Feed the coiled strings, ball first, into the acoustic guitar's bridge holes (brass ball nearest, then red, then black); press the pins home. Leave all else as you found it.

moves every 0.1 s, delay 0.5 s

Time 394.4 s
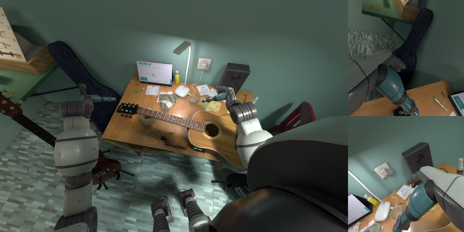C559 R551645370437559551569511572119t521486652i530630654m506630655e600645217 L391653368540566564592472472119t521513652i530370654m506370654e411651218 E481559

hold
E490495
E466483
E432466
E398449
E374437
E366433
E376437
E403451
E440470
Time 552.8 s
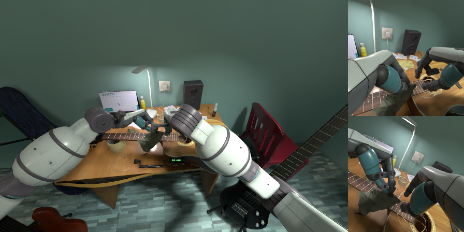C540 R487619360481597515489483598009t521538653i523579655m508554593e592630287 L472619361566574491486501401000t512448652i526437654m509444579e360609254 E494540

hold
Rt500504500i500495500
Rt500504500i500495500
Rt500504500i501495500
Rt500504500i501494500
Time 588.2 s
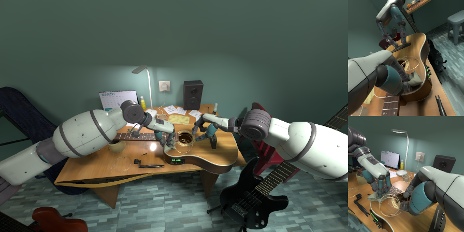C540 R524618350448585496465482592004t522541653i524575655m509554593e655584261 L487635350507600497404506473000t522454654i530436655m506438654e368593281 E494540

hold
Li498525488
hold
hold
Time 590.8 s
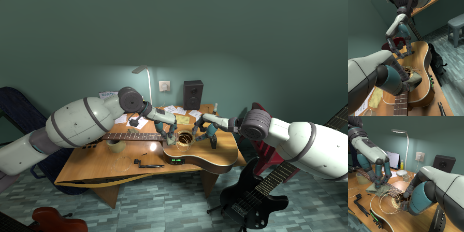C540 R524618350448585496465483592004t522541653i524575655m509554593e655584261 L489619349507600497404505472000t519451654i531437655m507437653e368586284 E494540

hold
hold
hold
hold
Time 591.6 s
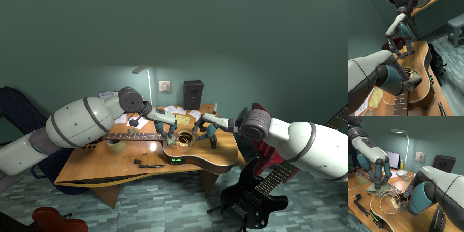C540 R524618350448585496465483592004t522541653i524575655m509554593e655584261 L489619349507600497404505472000t519451654i531437655m507438653e368586284 E494540

hold
hold
hold
hold
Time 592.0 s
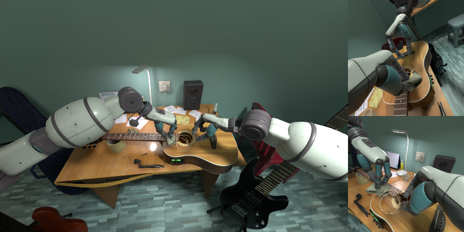C540 R524618350448585496465483592004t522541653i524575655m509554593e655584261 L489619349507600497404505472000t519451654i531437655m507438653e368586284 E494540

hold
hold
hold
hold
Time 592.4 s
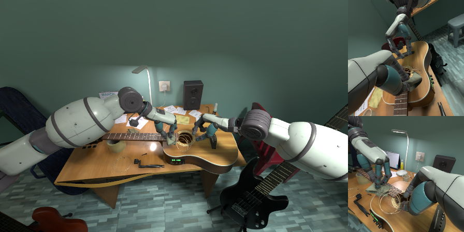C540 R524618350448585496465483592004t522541653i524575655m509554593e655584261 L489619349507600497404505472000t519451654i531437655m507438653e368586284 E494540

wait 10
L500511499
L500522499
L500529499
L500526500
L500521499
L500515499
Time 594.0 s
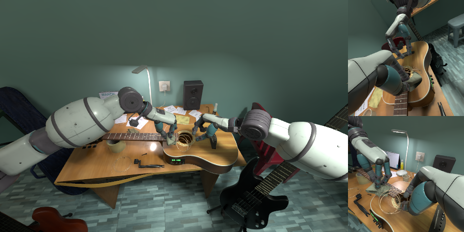C540 R524618350448585496465483592004t522541653i524575655m509554593e655584261 L489619349507600497404505472000t519451654i531437655m507437653e368586284 E494540

L500508500
hold
hold
hold
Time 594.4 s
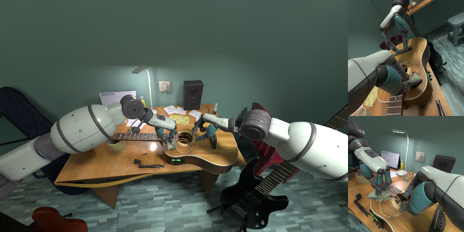C540 R524618350448585496465483592004t522541653i524575655m509554593e655584261 L489629349507600497404505473000t519451654i531437655m507437653e369591282 E494540

hold
hold
L498500500502499494500
L495501500504498487500e485509477
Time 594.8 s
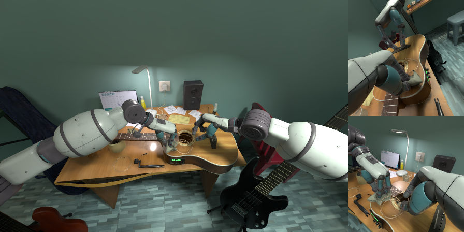C540 R524618350448585496465483592004t522541653i524575655m509554593e655584261 L489633349507600497404506473000t519451654i531437655m507437653e369593281 E494540

L492502499505498484500
L491502499505498483500
L492502499505497483500
L493503500505497483500
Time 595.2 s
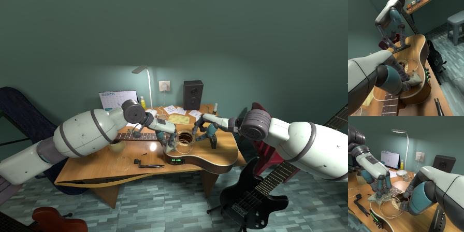C540 R524618350448585496465483592004t522541653i524575655m509554593e655584261 L489633349507600497404506473000t519451654i531437655m507437653e369593281 E494540

L493503500506497484500
L493503500506498485500
L495502500504498490500
hold
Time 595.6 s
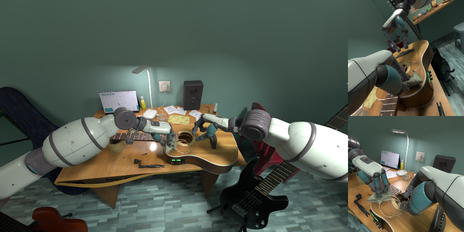C540 R524618350448585496465482592004t522541653i524575655m509554593e655584261 L488633349525597503408525471000t519451654i531437655m507437653e363597271 E494540

L501501500500500499500
L501501500
hold
hold
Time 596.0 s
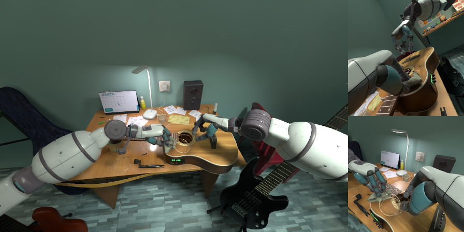C540 R524618350448585496465482592004t522541653i524575655m509554593e655584261 L486634349545588511416547471000t519452654i531437655m507437653e359605259 E494540

hold
hold
hold
hold
